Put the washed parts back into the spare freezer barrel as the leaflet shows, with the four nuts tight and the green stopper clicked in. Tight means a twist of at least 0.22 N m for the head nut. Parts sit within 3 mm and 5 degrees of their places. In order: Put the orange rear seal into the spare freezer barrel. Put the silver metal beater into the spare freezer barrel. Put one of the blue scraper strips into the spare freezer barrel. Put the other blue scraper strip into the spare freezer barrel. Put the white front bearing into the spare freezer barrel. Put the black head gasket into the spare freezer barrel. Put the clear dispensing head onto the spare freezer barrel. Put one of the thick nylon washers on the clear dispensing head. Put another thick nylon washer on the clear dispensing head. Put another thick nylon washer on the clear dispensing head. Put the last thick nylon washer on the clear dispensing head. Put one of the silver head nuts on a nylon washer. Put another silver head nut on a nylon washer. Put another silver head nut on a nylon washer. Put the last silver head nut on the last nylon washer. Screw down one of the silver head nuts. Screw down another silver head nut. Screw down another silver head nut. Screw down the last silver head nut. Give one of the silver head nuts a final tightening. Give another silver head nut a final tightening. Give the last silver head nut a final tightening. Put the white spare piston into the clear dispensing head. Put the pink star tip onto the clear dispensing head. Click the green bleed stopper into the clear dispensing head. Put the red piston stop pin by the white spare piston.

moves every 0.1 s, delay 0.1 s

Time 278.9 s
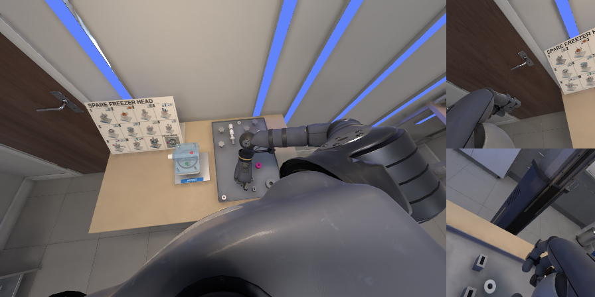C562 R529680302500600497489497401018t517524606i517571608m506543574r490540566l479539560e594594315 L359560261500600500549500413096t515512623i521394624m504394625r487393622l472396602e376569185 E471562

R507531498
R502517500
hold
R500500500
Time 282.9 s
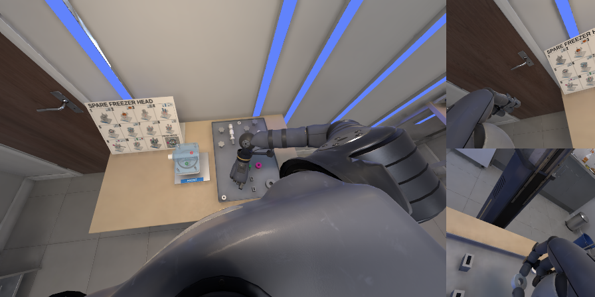C562 R519672303499600498472497404007t518531606i518562608m506544566r490542558l479541553e593593317 L359561261500600500549500413096t515512623i521394624m504394625r487393622l472396602e376569185 E471562

R458468507500510500500r500499501
R457471507500510500500m500500501
R456474508500510500500
R455477508500510500500
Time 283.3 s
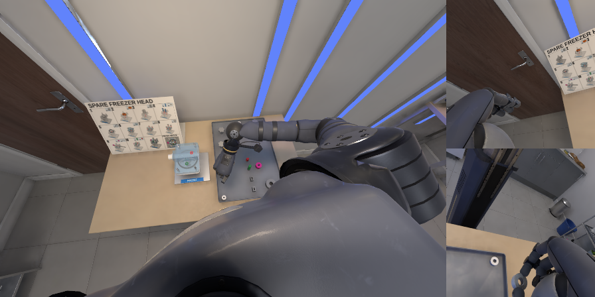C562 R500659306499600498458498409007t518531606i518562608m506544567r490541559l479541553e584597321 L359561261500600500549500413096t515512623i521394624m504394625r487393622l472396602e376569185 E471562

R453480508500510500500
R452482508500510500500
R452485508500510501500
R455490508500509501500
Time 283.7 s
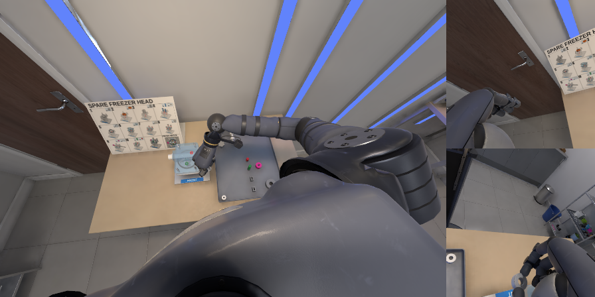C562 R476650310498600498443497418007t518531606i518562608m506544567r490541559l479541553e568601325 L359561261500600500549500413096t515512623i521394624m504394625r487393622l472396602e376569185 E471562

R466500506500507500500
R479508503501505500500
R491507501
hold
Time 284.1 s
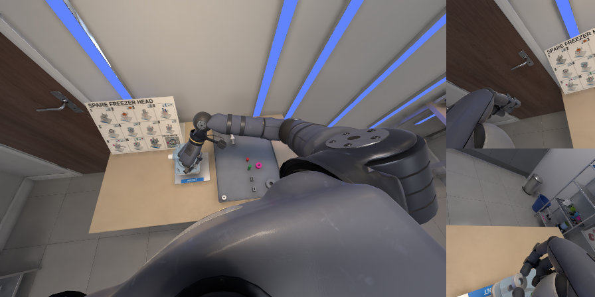C562 R468652311499600498438498421007t518531606i518562608m506544567r490541559l479541553e559603325 L359561261500600500549500413096t515512623i521394624m504394625r487393622l472396602e376569185 E471562

R501500500500500501500
hold
R500501500
R500501501
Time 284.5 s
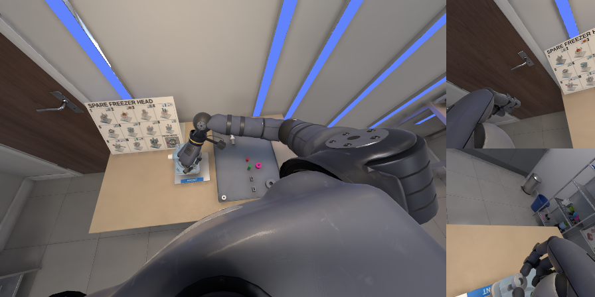C562 R468652311498600498438497421007t518531606i518562608m506544567r490541559l479541553e559604325 L359561261500600500549500413096t515512623i521394624m504394625r487393622l472396602e376569185 E471562

R500502501
R500503501
R500505500
R501505500
